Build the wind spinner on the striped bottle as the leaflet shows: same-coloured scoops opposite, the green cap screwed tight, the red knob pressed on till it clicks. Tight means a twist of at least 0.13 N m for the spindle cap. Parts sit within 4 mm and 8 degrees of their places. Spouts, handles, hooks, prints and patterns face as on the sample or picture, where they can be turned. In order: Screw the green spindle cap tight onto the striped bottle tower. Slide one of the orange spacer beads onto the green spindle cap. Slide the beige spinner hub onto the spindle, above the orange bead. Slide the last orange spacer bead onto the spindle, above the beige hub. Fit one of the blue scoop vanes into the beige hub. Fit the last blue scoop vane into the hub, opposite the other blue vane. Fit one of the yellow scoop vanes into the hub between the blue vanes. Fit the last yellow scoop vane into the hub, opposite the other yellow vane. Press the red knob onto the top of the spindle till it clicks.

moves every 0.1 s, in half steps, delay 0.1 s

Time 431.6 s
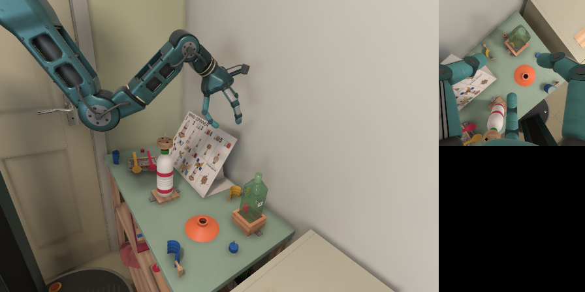C525 R515548407547588494451520415079t500452652i541524652m459524653e431543380

E558497
E594495
E622494
E638493
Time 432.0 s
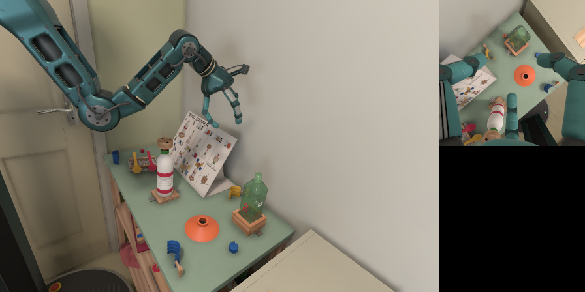C525 R515548406547588494451520415079t500452652i541524652m459524653e431543380

E639493
E624493
E596495
E559497
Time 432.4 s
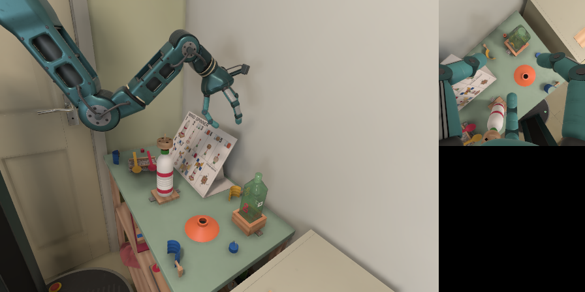C525 R515548407547588494451520415079t500452652i541524652m459524653e431543380

hold
hold
hold
hold
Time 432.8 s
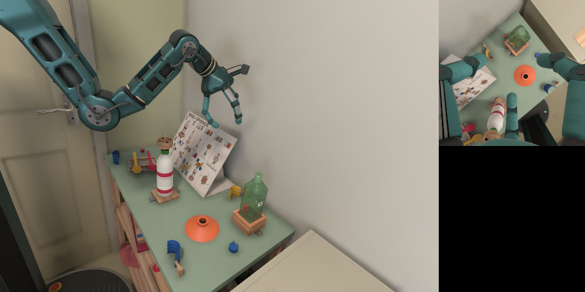C525 R515548407547588494451520415079t500452652i541524652m459524653e431543380

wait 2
R507494505t500503500i498499500m503499500
R516488508499502502500t500508500i493496500m507496500
R524484514t500512500i490494500m511494500
R531480519501504503500t500512500i490494500m511494500
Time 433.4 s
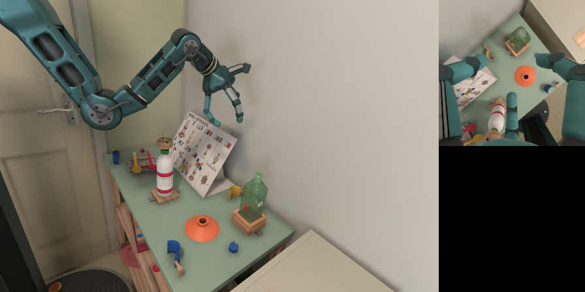C525 R517546408546588493450520416069t500457653i537522652m463522653e434541382

R537474520499506504500t500512500i490494500m511494500
R542470524499506504500t500512500i490494500m511494500
R545468526499506504500t500511500i490494500m510494500
R547466527499506504500t500505500i496497500m505497500
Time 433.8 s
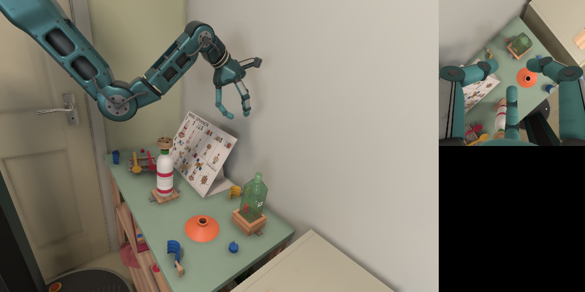C525 R525541412543590491446518418039t500473653i525514653m476514653e444534387

R549464528499506504500t500503500i496497500m503498500
R549466528499504504500t500504498i495497498m506497497
R546468529499504502500t500501500i498499500m501499500
R541470525499506502500
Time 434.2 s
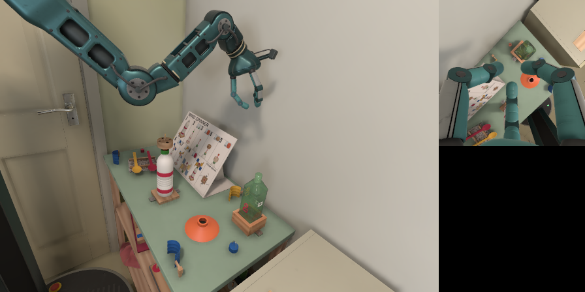C525 R535534418539591489443515420025t500479652i519511652m482510652e454523392

R536474522501504503500
R531478519501504503500
R526484515499502502500
R518488512499502502500
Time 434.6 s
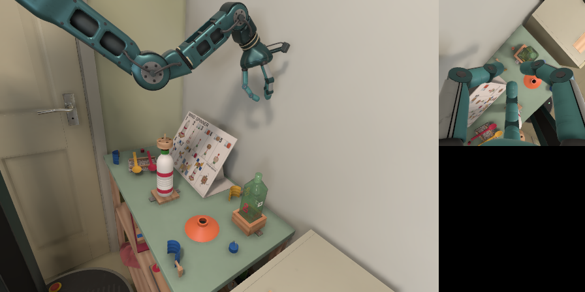C525 R542529422537592487439513422028t500478653i519511652m481511653e459515396

R510494507
hold
hold
hold
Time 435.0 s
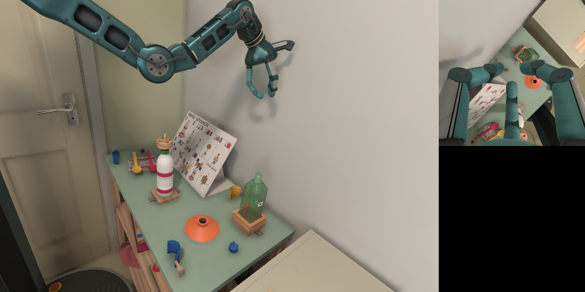C525 R544528424536592486439513422028t500478653i519511652m481511653e460513396

hold
R500506500e500506500
R500512500e500514500
R500520500e500522500
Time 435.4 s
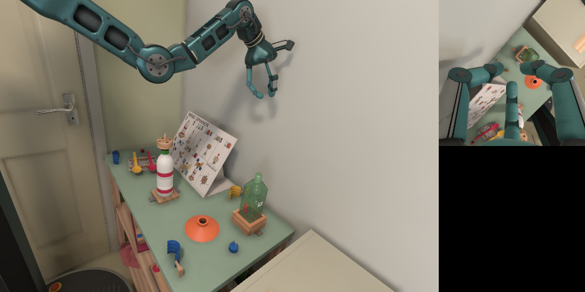C525 R544529424536592487439513422028t500478653i519511652m481511653e460514396

R500526500e500528500
R500534500e500534500
R500540500e500540500
R500546500e500544500
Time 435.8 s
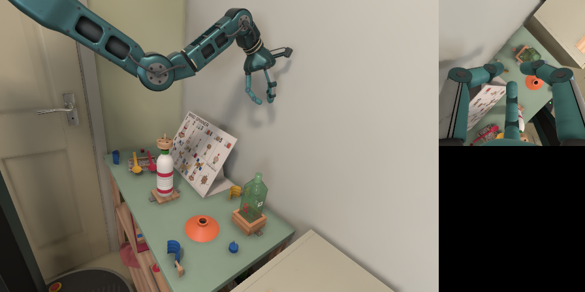C525 R544535424536592487439513422028t500478653i519511652m481511653e460521396

R500552500e498548499
R500554500e496550499
R500550500e498548499
R500548500e498546499
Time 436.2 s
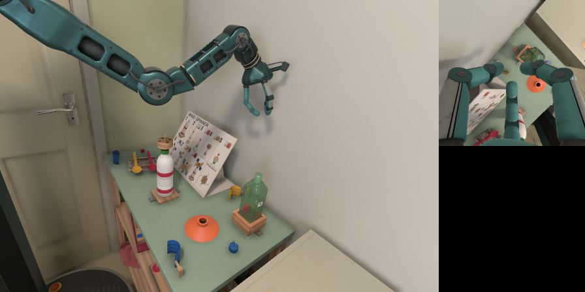C525 R544546424537592487439513422028t500478653i519511652m481511653e460531396

R500542500e500542500
R498540499e500542500
R500540500e500544500
R500544500e500546500
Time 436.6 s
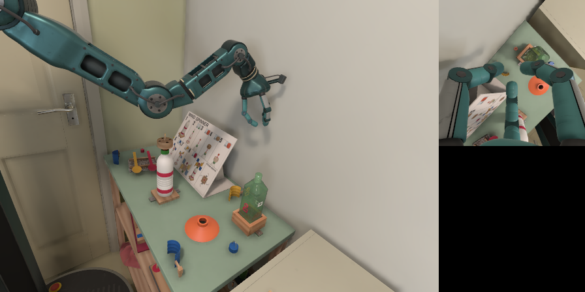C525 R544555423537592487439513422028t500478653i519511652m481511653e460540396

R500546500e500546500
R500546500e498546499
R500544500e500544500
R500546500e500546500
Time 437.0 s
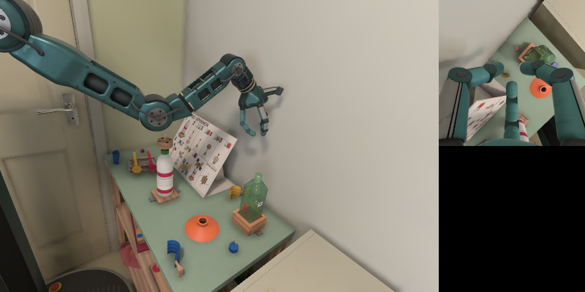C525 R544564424537592487439513422028t500478653i519511652m481511653e460549396

R500544500e500546500
R500546500e500546500
R500542500e500544500
R500546500e498546499
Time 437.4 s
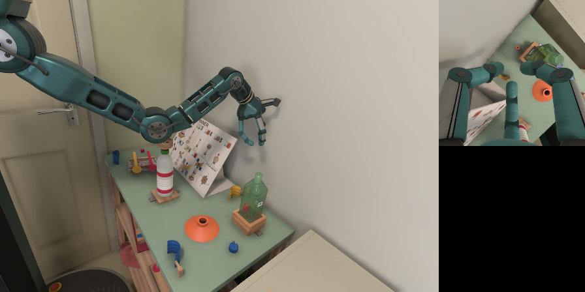C525 R544574424537592487439513422028t500478653i519511652m481511653e460559396

R500544500e500544500
R500542500e500544500
R500544500e500544500
R500544500e500544500
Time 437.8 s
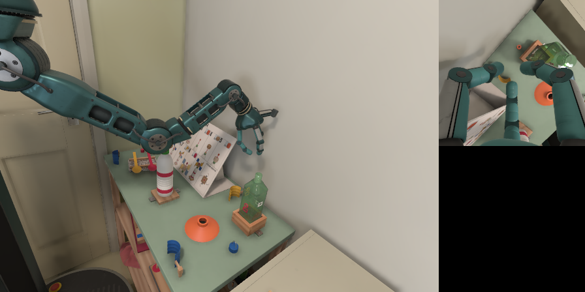C525 R544583424537592487439513422028t500478653i519511652m481511653e460568396

R500546500e498546499
R500542500e500544500
R498544499e500544500
R500540500e500542500
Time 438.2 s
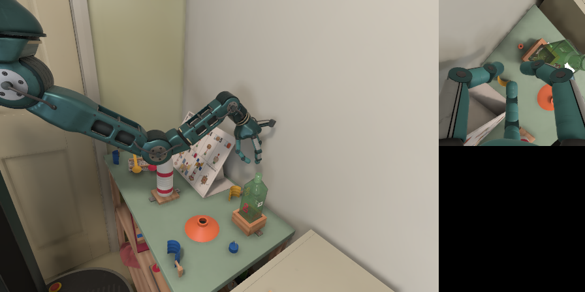C525 R544592424537592487439513422028t500478653i519511652m481511653e460577396

R500542500e500544500
R500546500e500546500
R500546500e500546500
R500546500e500546500
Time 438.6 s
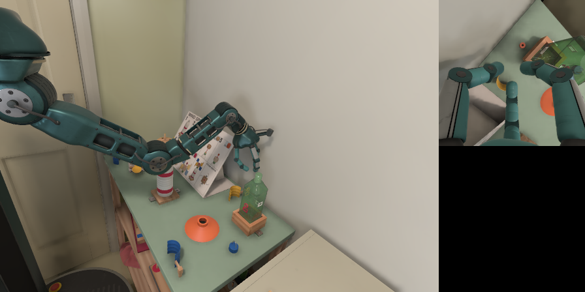C525 R544602423536592487439513422028t500478653i519511652m481511653e460587396

R500546500e500546500
R500544500e500546500
R500546500e500546500
R500544500e500546500
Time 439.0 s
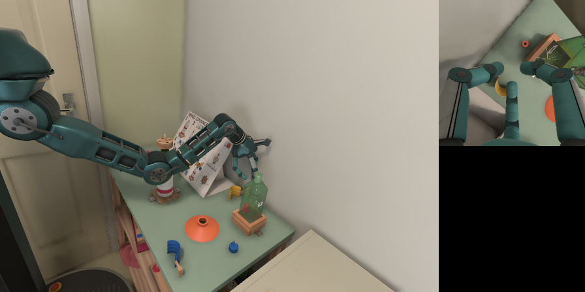C525 R544611424537592487439513422028t500478653i519511652m481511653e460596396

R500546500e500546500
R500544500e500546500
R500540500e502544501
R500532500e503538502
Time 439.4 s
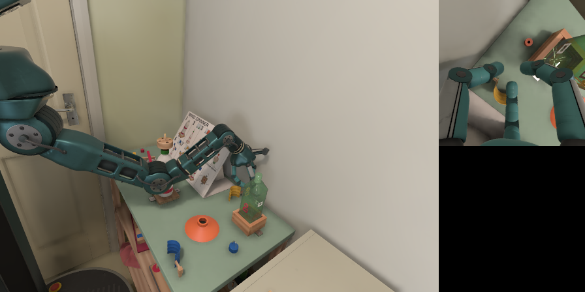C525 R544620423536592487439513422028t500478653i519511652m481511653e460606396

R500524500e502528501
R500516500e500518500
R500510500
hold
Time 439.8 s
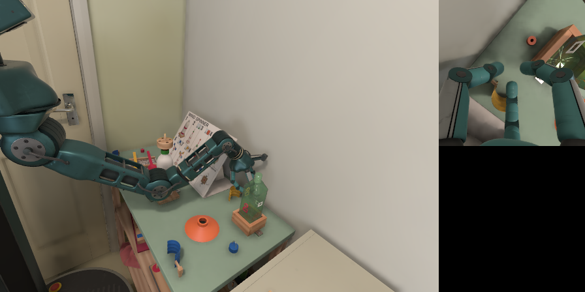C525 R544625423536592487439513422028t500478653i519511652m481511653e460610396

hold
hold
Ri495497501
hold
hold
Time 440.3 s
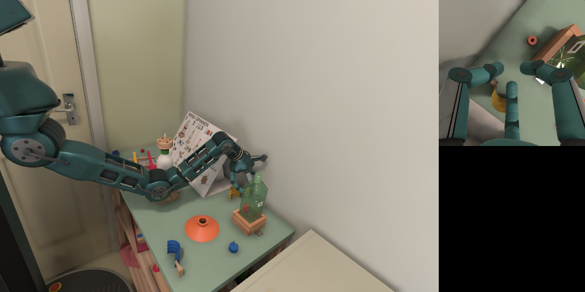C525 R544625424537592487439513422026t500478653i517510653m481511653e460610396

Ri495497501
Ri495497500
Ri494496499
Ri495497498
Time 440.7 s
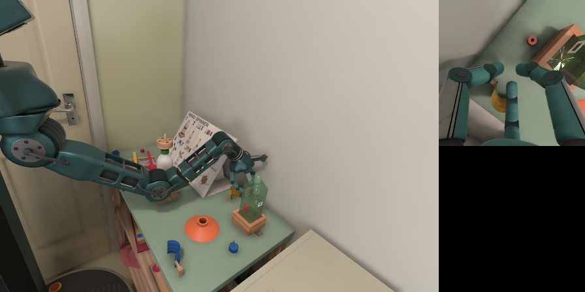C525 R544625424536592487439513422022t500478653i512507654m481511653e460610396

hold
hold
R504506498498508503500
R509512494495516507500
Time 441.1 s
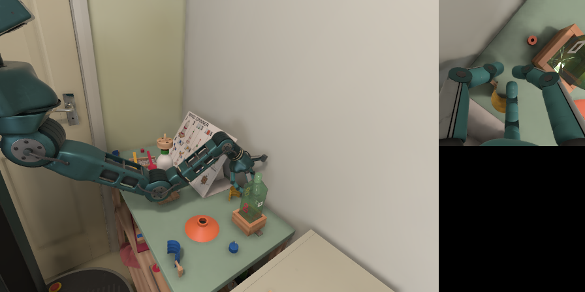C525 R544625423536592486439513422019t500478653i508504652m481511653e461609397

R516518487496520509500
R521520480495522511500
R525520474495524511500
R526520469495524511500
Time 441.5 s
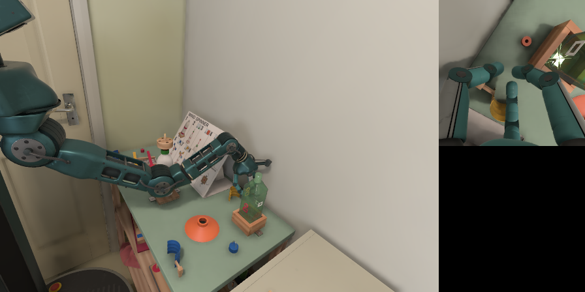C525 R547629420527594478427505432019t500478653i508504652m481511653e464603398

R524520468496520509500
R523518470495516507500
R521516473497512505500
R517514478498510503500
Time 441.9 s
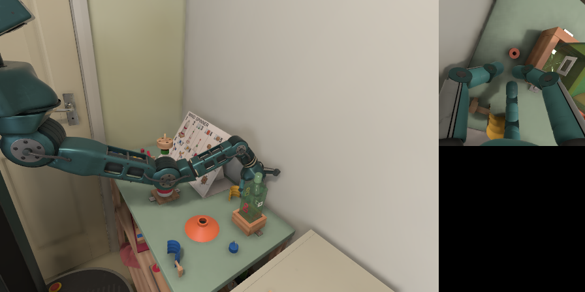C525 R552633414517594472418498443019t500478653i508504652m481511653e468595397

R513512485498508503500
R508512488
R505506493500502500500
hold
